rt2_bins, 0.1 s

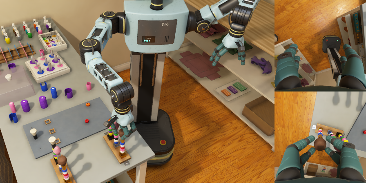R 613 -203 183, 0 1 -100, -75 -67 0, 27, tips 19 -21 130, 19 22 131, -19 21 131, -19 -21 131. L 386 277 361, 0 0 -100, 0 -100 0, 112, tips 19 66 131, 19 -66 131, -19 -66 131, -19 66 131. Base. Camera 1333 -246 1076, -73 10 -68, 10 99 4

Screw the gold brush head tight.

0 128 128 128 128 128 148 193 128 128 128 128 128 128 128 128 128 128 128 128 128 128 128 128 128 128 0 128 128 128 128 128 128 128 128 128 128 128 128 128 128 128
